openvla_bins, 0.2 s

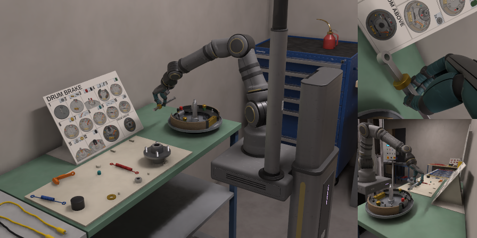R -74 -68 1986, 20 78 59, -83 -18 52, 5, tips 13 31 104, 20 48 106, 5 49 105. Base. Camera 1689, -3 -92 -38

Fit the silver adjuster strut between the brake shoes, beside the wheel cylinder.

162 116 133 129 127 127 0 128 128 128 128 128 128 128 128 128 128 128 128
